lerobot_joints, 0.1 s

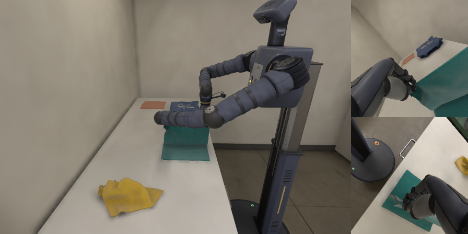R joints 66 39 -95 124 64 -78 -3, 332 -120 987, 0 -50 -86, 0 86 -50, 0, tips 16 33 124, 22 48 125, 3 47 125, -13 47 122, -28 49 109. L joints 57 8 -74 49 130 -47 -88, 578 -118 988, 1 -50 -86, -1 86 -50, 0, tips 16 -37 124, 22 -52 126, 3 -48 126, -13 -47 122, -27 -49 109. Torso joints 859. Base. Camera 479 995 1487, 4 -93 -38, -100 -4 0
{"right_j1.pos": 66.0, "right_j2.pos": 39.3, "right_j3.pos": -94.9, "right_j4.pos": 124.4, "right_j5.pos": 63.6, "right_j6.pos": -77.6, "right_j7.pos": -3.1, "right_grip.pos": 0, "right_thumb_x.pos": 15.7, "right_thumb_y.pos": 33.3, "right_thumb_z.pos": 124.4, "right_index_x.pos": 21.6, "right_index_y.pos": 47.9, "right_index_z.pos": 124.9, "right_middle_x.pos": 3.4, "right_middle_y.pos": 46.9, "right_middle_z.pos": 125.1, "right_ring_x.pos": -12.7, "right_ring_y.pos": 47.2, "right_ring_z.pos": 121.7, "right_little_x.pos": -27.6, "right_little_y.pos": 48.6, "right_little_z.pos": 109.3, "left_j1.pos": 57.5, "left_j2.pos": 7.7, "left_j3.pos": -74.4, "left_j4.pos": 48.6, "left_j5.pos": 130.0, "left_j6.pos": -47.4, "left_j7.pos": -87.8, "left_grip.pos": 0, "left_thumb_x.pos": 16.1, "left_thumb_y.pos": -36.7, "left_thumb_z.pos": 124.4, "left_index_x.pos": 22.4, "left_index_y.pos": -51.6, "left_index_z.pos": 126.1, "left_middle_x.pos": 3.5, "left_middle_y.pos": -48.4, "left_middle_z.pos": 126.0, "left_ring_x.pos": -12.5, "left_ring_y.pos": -47.3, "left_ring_z.pos": 121.9, "left_little_x.pos": -27.2, "left_little_y.pos": -49.1, "left_little_z.pos": 109.3, "t1.pos": 858.6, "forward.pos": 0.0, "left.pos": 0.0, "turn_left.pos": 0.0}

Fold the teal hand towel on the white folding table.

{"right_j1.pos": 65.9, "right_j2.pos": 39.3, "right_j3.pos": -94.9, "right_j4.pos": 124.4, "right_j5.pos": 63.4, "right_j6.pos": -77.5, "right_j7.pos": -3.0, "right_grip.pos": 0, "right_thumb_x.pos": 21.4, "right_thumb_y.pos": 78.3, "right_thumb_z.pos": 99.1, "right_index_x.pos": 17.1, "right_index_y.pos": 22.8, "right_index_z.pos": 111.5, "right_middle_x.pos": 5.7, "right_middle_y.pos": 34.0, "right_middle_z.pos": 117.4, "right_ring_x.pos": -12.7, "right_ring_y.pos": 47.1, "right_ring_z.pos": 121.7, "right_little_x.pos": -27.6, "right_little_y.pos": 48.6, "right_little_z.pos": 109.3, "left_j1.pos": 57.4, "left_j2.pos": 7.6, "left_j3.pos": -74.3, "left_j4.pos": 48.6, "left_j5.pos": 129.9, "left_j6.pos": -47.4, "left_j7.pos": -87.9, "left_grip.pos": 0, "left_thumb_x.pos": 21.7, "left_thumb_y.pos": -81.5, "left_thumb_z.pos": 98.3, "left_index_x.pos": 17.1, "left_index_y.pos": -23.0, "left_index_z.pos": 110.6, "left_middle_x.pos": 5.6, "left_middle_y.pos": -34.1, "left_middle_z.pos": 117.8, "left_ring_x.pos": -12.5, "left_ring_y.pos": -47.8, "left_ring_z.pos": 121.8, "left_little_x.pos": -27.1, "left_little_y.pos": -49.0, "left_little_z.pos": 109.3, "t1.pos": 858.7, "forward.pos": 0.0, "left.pos": 0.0, "turn_left.pos": 0.0}
